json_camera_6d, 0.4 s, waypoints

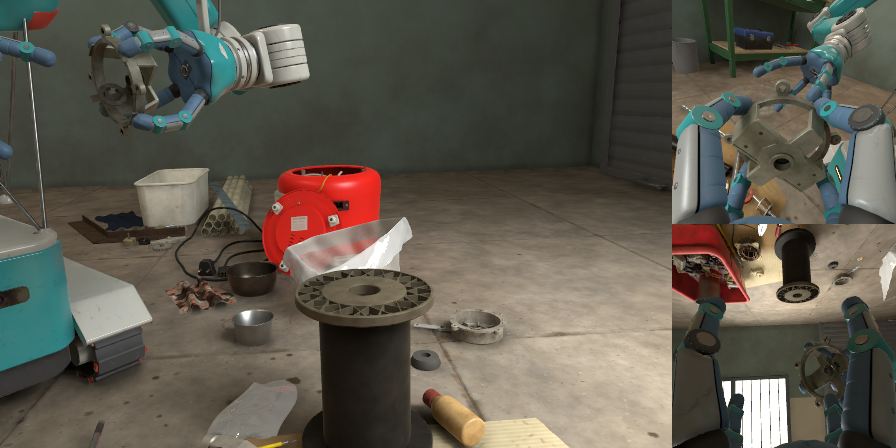R -303 -103 486, 85 48 21, 31 -78 54, 126, tips 0 -73 123, 72 0 123, 0 72 123, -72 0 123. L -217 -144 550, -68 32 -66, -53 -84 14, 78, tips 0 44 122, 46 0 123, 0 -48 123, -46 0 122. Camera 413, -3 -97 -23
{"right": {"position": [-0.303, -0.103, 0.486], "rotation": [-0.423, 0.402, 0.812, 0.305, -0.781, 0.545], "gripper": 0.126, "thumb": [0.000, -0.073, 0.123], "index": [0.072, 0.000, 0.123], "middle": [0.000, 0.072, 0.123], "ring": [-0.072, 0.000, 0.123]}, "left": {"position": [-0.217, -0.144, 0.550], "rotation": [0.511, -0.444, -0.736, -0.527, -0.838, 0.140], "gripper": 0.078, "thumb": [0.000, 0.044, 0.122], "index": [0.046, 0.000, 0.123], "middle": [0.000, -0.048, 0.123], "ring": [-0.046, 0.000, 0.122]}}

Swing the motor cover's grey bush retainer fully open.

{"right": {"position": [-0.307, -0.111, 0.482], "rotation": [-0.504, 0.430, 0.749, 0.215, -0.778, 0.591], "gripper": 0.126, "thumb": [0.000, -0.073, 0.123], "index": [0.072, 0.000, 0.123], "middle": [0.000, 0.073, 0.123], "ring": [-0.072, 0.000, 0.123]}, "left": {"position": [-0.217, -0.144, 0.550], "rotation": [0.511, -0.444, -0.737, -0.527, -0.838, 0.139], "gripper": 0.064, "thumb": [0.000, 0.007, 0.108], "index": [-0.007, 0.001, 0.097], "middle": [0.003, 0.007, 0.098], "ring": [0.007, 0.001, 0.097]}}
